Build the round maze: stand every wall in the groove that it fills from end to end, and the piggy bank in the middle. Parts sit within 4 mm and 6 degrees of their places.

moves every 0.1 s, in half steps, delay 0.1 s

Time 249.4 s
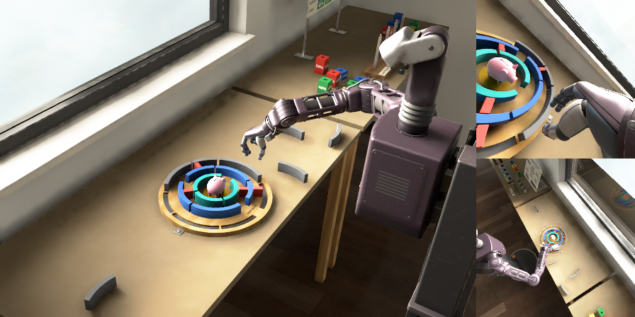C534 R525734605501600501417500556028t512519604i520560605m505559605r492534555l482533550e611681604

R583502567t500499500i500501500m500501500e584474504
R585504566t500499500i499500500e582468500
R582504565t500499500i500501500m500501500
R583504567500502500500
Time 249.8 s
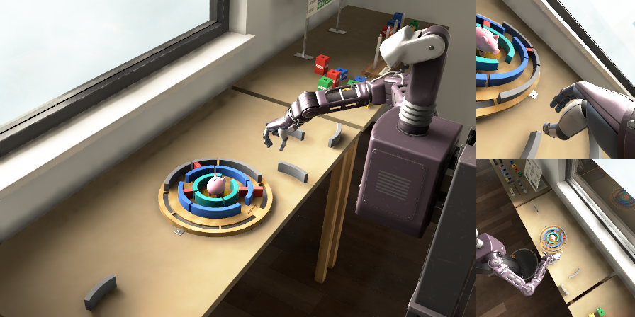C534 R543735619501600501417500556029t513519604i520560605m505560605r492534555l482533550e628675604

R585508566
R583510567
R583510567500500500500
R583512567
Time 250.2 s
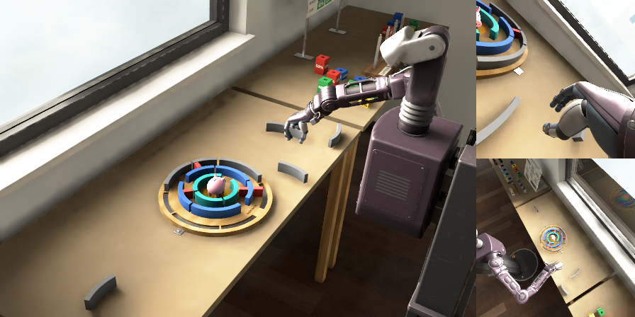C534 R561737634501600500417500556029t513519604i520560605m505560605r492534555l482533550e640669602

R583512567
R585514566
R583516567
R583518567
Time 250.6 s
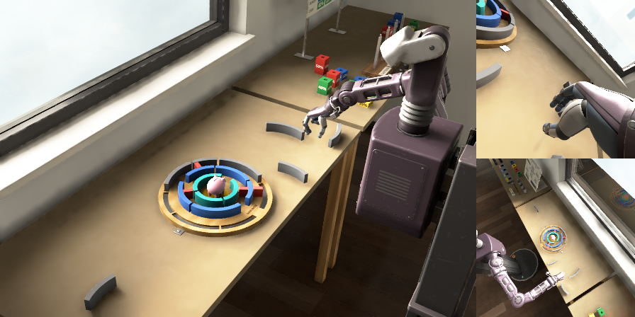C534 R579740648501600500417500556029t513519604i520560605m505560605r492534555l482533550e645667600

R580516566500500500500
R578516560
R557522544
R535526527
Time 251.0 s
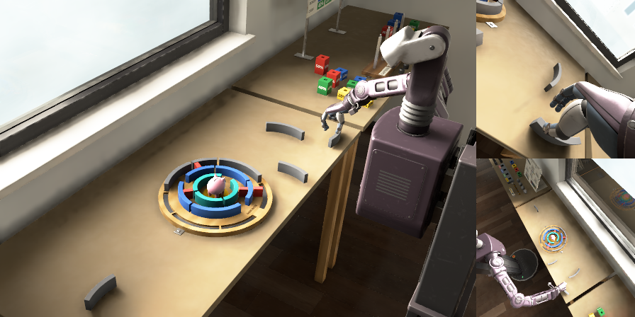C534 R594744660500600500418500557029t513519604i520560605m505560605r492534555l482533550e645668600

R517520512
R506510504
hold
hold
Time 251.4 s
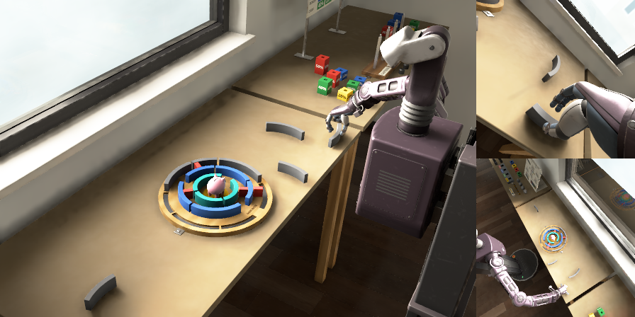C534 R597747662501600500417500556029t513519604i520560605m505560605r492534555l482533550e644671600

hold
hold
hold
R496498497
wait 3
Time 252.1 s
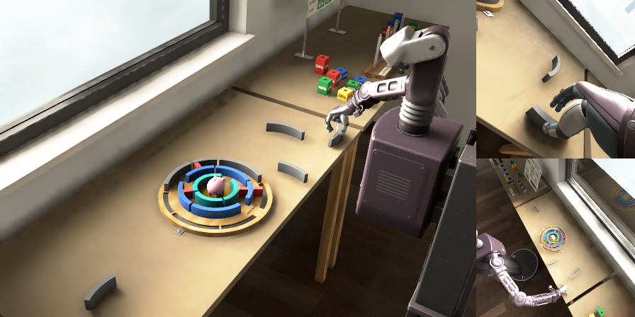C534 R596747662501600500418500557029t513519604i520560605m505560605r492534555l482533550e644671600

R496518497501502502500t500505500i500496500m500496500
R497536499501504502500
R497532499i500496500m500496500
R497516499t500504500i500496500m500496500
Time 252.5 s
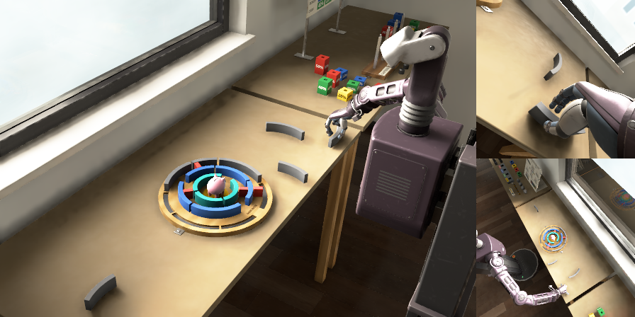C534 R596753663500600500418500558020t513523604i520556605m505556605r492534555l482533550e642674600

R498506496i500496500m500496500
Rt500504500i500495500m500496500
Rt500504500i500495500m500496500
Rt500504500i500495500m500496500
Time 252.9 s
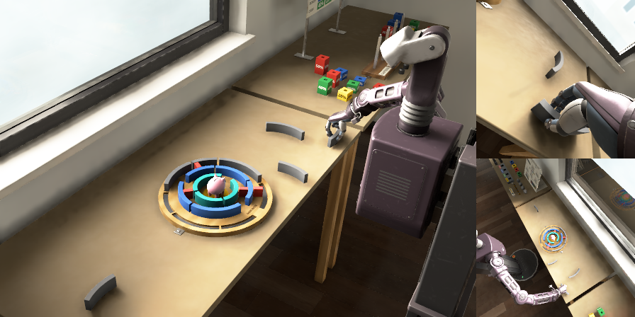C534 R596754663500600500419500558012t513527605i520551605m505552605r492534555l482533550e641674600

Rt500501500i500499500m500499500
R499500498t500507498i499498499m500498499
Rt501513496i499495498m499496498r500500498l500500498
Rt502516494i498493497m499494497l501500498
Rl502498499
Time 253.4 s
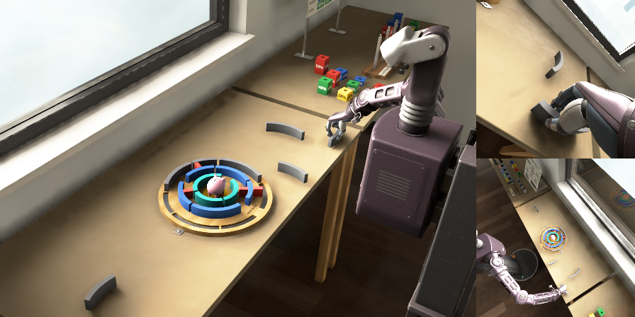C534 R596754663500600500418500558010t513528604i520550605m505551605r492534554l482533549e641675600

Rm500494497
Rt501513495
Rl501499501
hold
Rl501499501
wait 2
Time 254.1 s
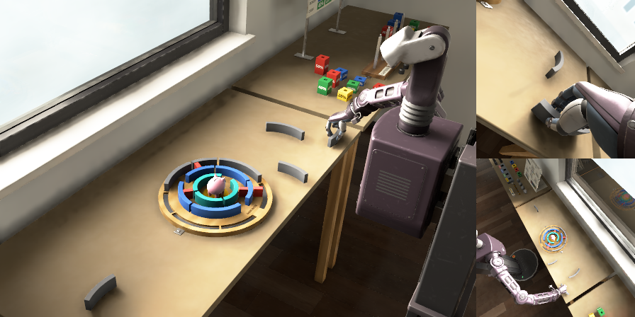C534 R596754663500600500418500558010t513528604i519551605m505551604r492534553l484530549e641675600

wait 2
R499494498
R501490497
R501486497
R499478498
